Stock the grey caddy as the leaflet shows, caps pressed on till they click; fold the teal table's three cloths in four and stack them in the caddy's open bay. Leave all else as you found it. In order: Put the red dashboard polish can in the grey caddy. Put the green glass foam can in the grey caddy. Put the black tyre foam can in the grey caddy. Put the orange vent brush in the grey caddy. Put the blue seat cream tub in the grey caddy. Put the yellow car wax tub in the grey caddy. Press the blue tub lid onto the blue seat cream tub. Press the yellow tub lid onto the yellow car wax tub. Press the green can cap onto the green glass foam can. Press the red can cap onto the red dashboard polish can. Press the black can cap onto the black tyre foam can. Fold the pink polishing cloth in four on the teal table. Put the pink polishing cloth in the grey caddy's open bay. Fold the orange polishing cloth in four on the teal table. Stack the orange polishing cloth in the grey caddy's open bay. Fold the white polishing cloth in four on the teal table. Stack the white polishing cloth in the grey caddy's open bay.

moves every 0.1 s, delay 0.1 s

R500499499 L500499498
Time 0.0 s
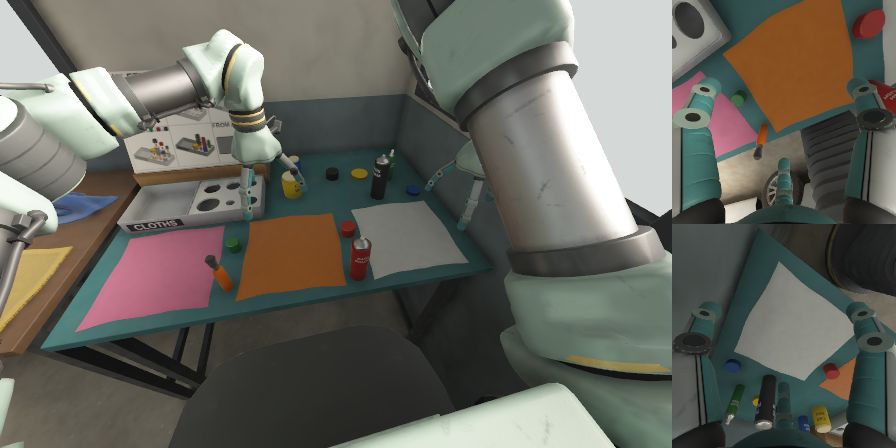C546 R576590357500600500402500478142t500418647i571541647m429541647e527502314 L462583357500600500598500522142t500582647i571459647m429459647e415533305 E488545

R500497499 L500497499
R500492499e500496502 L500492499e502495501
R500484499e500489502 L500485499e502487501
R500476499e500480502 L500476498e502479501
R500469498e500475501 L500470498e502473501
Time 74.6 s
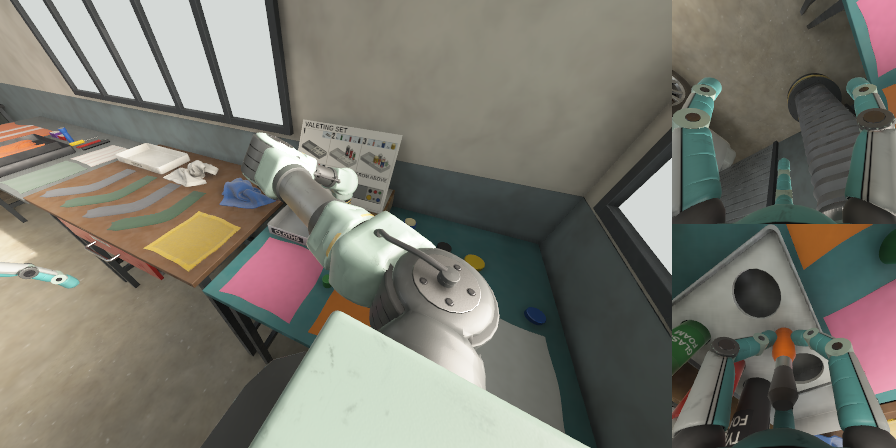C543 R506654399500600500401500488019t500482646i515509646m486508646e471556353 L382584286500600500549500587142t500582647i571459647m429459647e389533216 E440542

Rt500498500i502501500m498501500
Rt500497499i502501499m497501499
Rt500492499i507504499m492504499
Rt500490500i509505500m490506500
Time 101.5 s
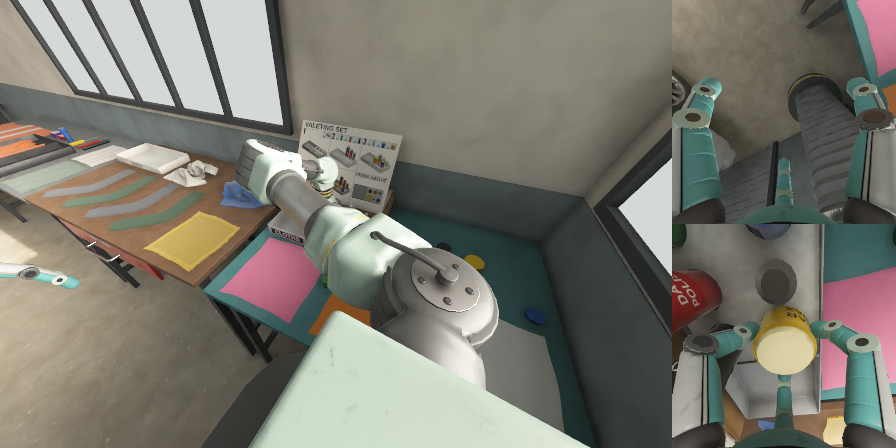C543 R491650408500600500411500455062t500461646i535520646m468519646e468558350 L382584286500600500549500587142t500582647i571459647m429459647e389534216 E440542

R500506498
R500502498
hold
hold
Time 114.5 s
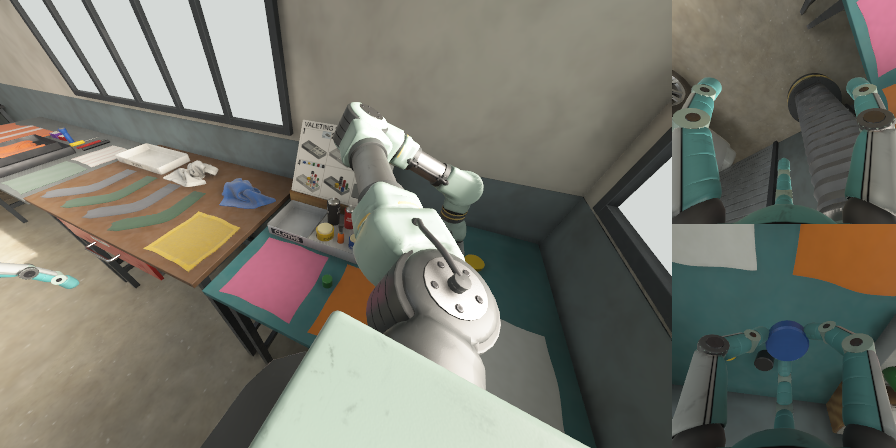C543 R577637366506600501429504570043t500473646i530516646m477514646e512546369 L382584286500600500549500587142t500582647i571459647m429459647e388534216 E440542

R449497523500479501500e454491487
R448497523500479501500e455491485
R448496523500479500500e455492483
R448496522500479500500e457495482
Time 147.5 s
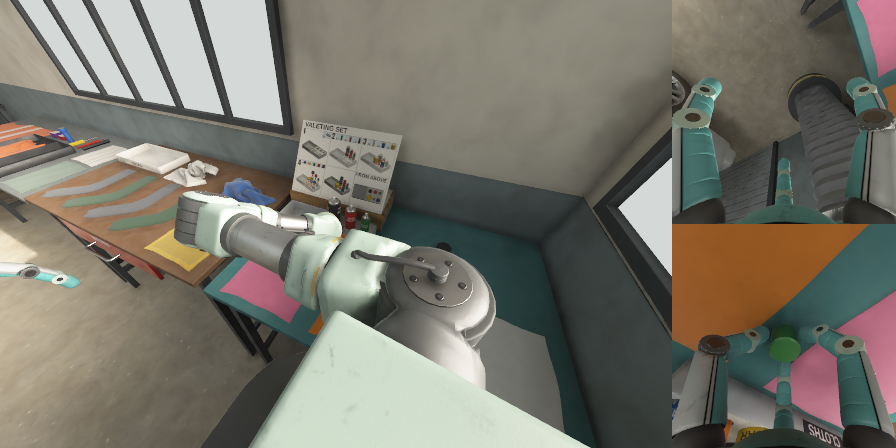C543 R495665360500600500402500519039t500473647i523514647m476514647e447569326 L382584286500600500549500587142t500582647i571459647m429459647e389533216 E440542

Rt500505500i495497500m505498500
Rt500505500i495497500m505497500
Rt500503499i496497498m504498498
Rt500508496i488493494m511493494
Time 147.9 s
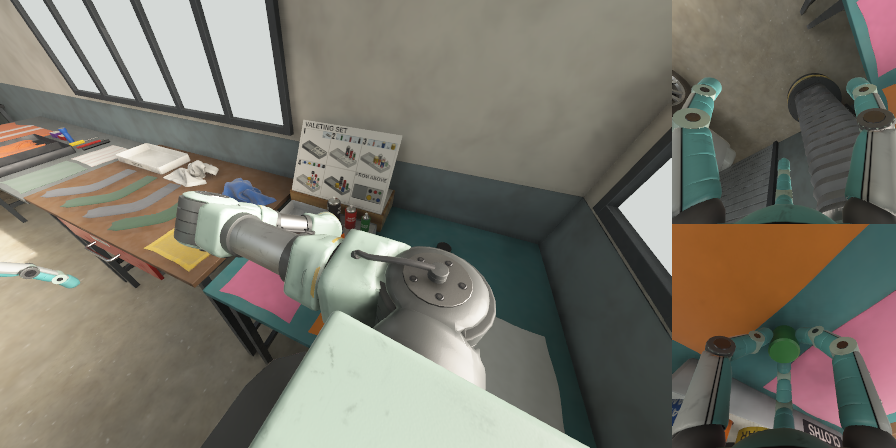C543 R495665360500600500402500519031t500477647i520512648m480512648e447569326 L382584286500600500549500587142t500582647i571459647m429459647e389533216 E440542

Rt500514493i481489489m518490490
Rt500515493i480489489m519489490
hold
hold
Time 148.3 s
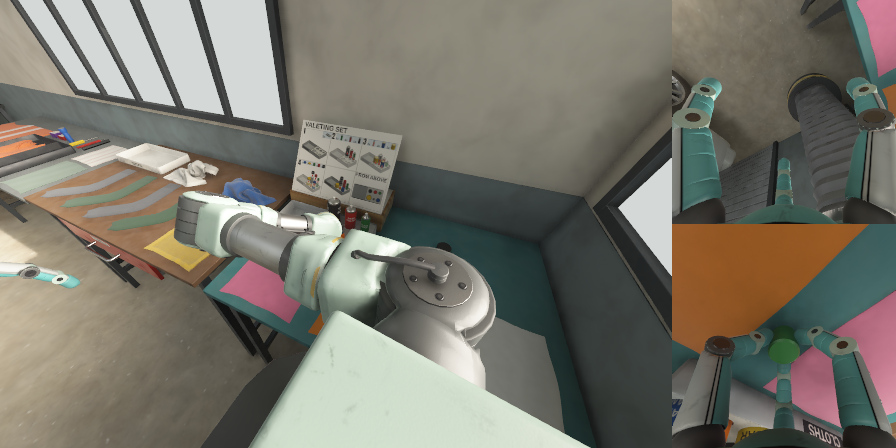C543 R495665360500600500402500519028t500478646i519511646m481511646e447569326 L382584286500600500549500587142t500582647i571459647m429459647e389533216 E440542

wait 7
R500489499
R501478499e498480500
R501462499e498465501
R504453501e500455503
R512451507
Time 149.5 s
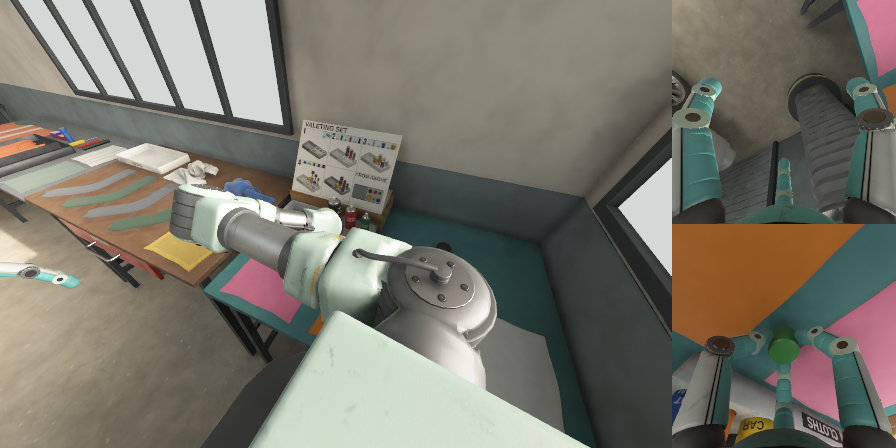C543 R495660360500600500402500519028t500478646i519511646m481511646e447564326 L382584286500600500549500587142t500582647i571459647m429459647e389533216 E440542

R521453515
R530459522
R534463526
R535464527
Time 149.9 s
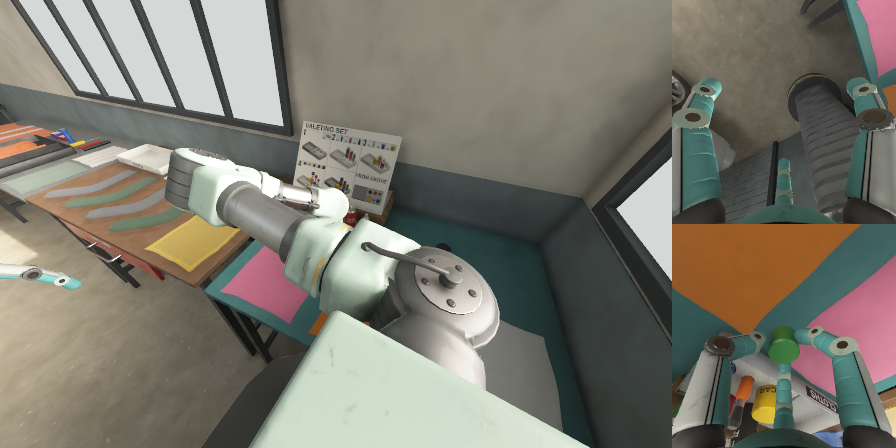C543 R499648363500600500402500519028t500478646i519511646m481511646e450551331 L382585286500600500549500587142t500582647i571459647m429459647e389534217 E440542

R535464527
R534467529e530475526
R532471533
R529480540
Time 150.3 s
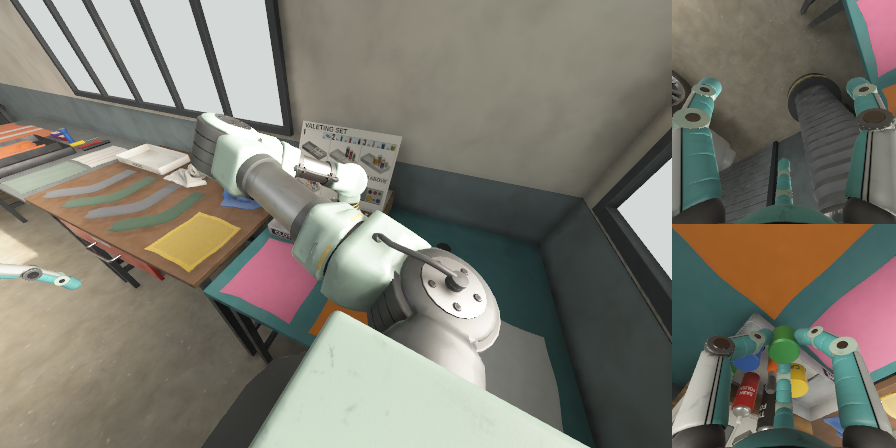C543 R511635373500600500402500519028t500478646i519511646m481511646e460542341 L382585286500600500549500587142t500582647i571459647m429459647e389534216 E440542

R525487546
R523492550
R521495551
R521495551
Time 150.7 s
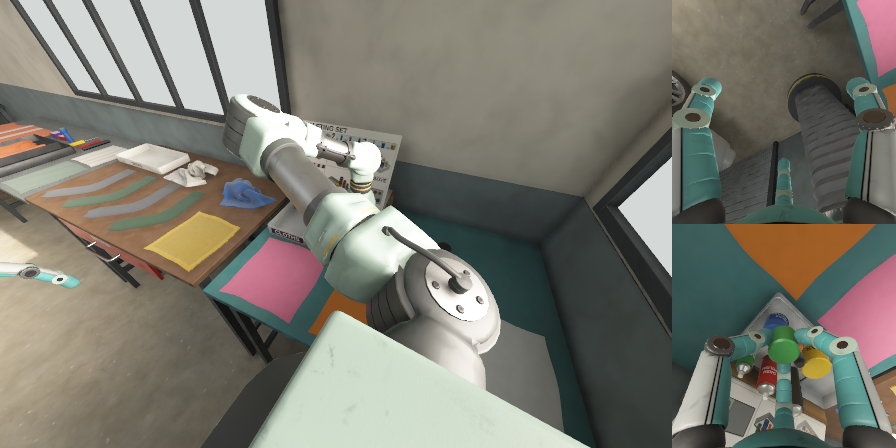C543 R519629388500600500402500519028t500478646i519511646m481511646e470539350 L382584286500600500550500587142t500582647i571459647m429459647e389534216 E440542

R521495550e535514526
R521495550e537515525
R521498548e538515523
R516509537
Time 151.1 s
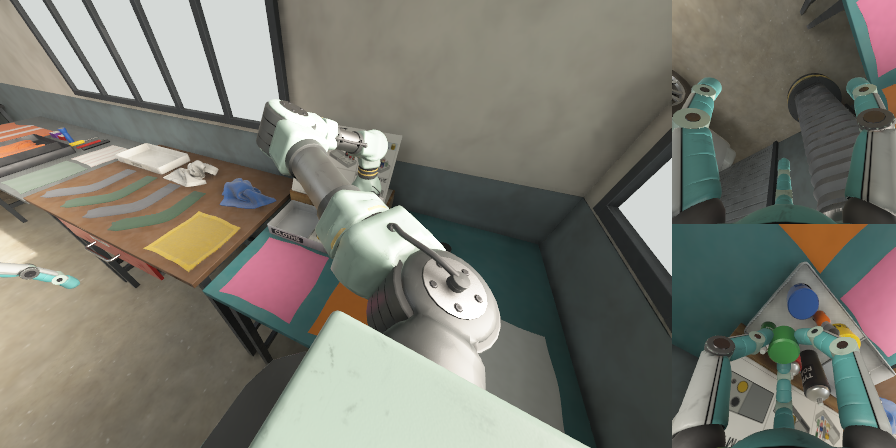C543 R525628403500600499402500519028t500478646i519511646m481511646e481543358 L382584286500600500549500587142t500582647i571459647m429459647e389534216 E440542

R511520523
R505524510
R502520503
R500512499
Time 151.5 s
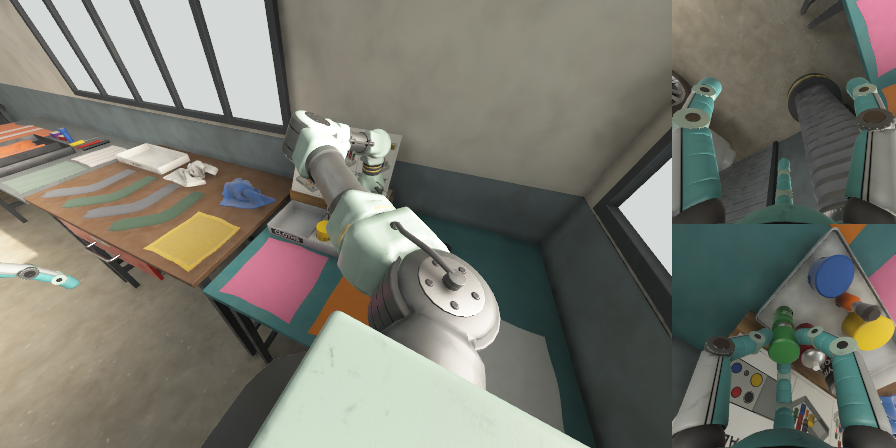C543 R530633415500600499402500519028t500478646i519511646m481511646e489550363 L382584286500600500550500587142t500582647i571459647m429459647e388534216 E440542

hold
hold
hold
hold
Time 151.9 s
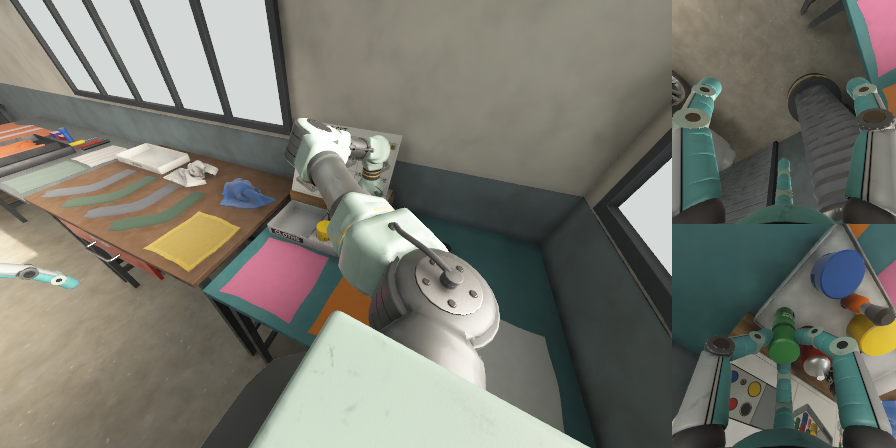C543 R530636415500600500402500519028t500478646i519511646m481511646e490552364 L382584286500600500549500587142t500582647i571459647m429459647e389534216 E440542

R500499498
R500500498
R500501497
R500501498
R501502498
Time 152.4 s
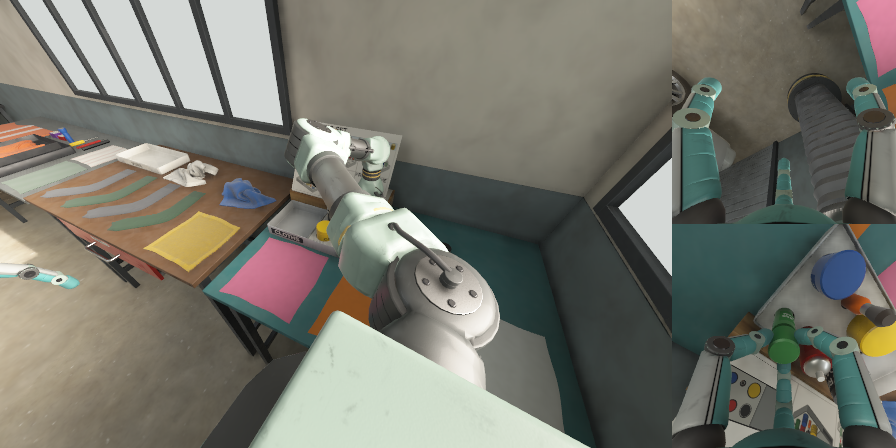C543 R530637415500600500402500519028t500478646i519511646m481511646e490552363 L382584286500600500549500587142t500582647i571459647m429459647e389534216 E440542

R501502499
R501502498m517489491
R500501499
R500500498
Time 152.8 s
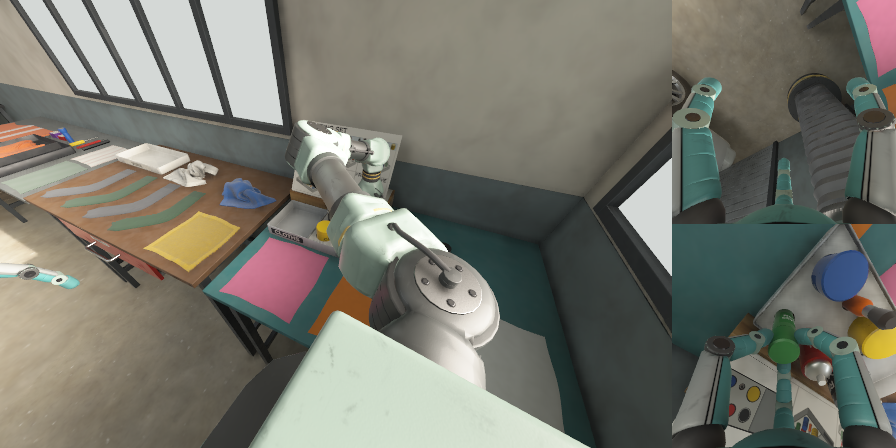C543 R530638415500600500402500519028t500478646i519511646m481511646e490553364 L382584286500600500549500587142t500582647i571459647m429459647e389534216 E440542

Rt500510496i487492493m512492494
hold
hold
Ri487492494
